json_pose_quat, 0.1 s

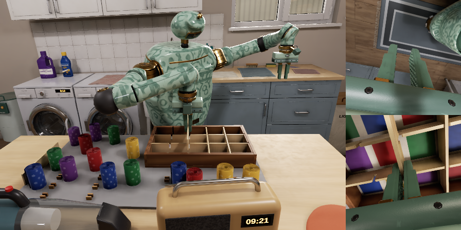R 389 -272 110, -2 2 -100, 69 72 0, 4. L 433 340 212, 0 -1 -100, -69 -72 0, 20. Base. Camera 1014 -837 504, -73 58 -37, 63 77 -4
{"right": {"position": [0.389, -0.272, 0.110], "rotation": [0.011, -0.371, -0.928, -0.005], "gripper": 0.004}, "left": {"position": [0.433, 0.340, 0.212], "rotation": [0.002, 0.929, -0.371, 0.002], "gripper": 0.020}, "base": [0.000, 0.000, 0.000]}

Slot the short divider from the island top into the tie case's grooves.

{"right": {"position": [0.390, -0.271, 0.106], "rotation": [0.017, -0.371, -0.928, -0.007], "gripper": 0.000}}
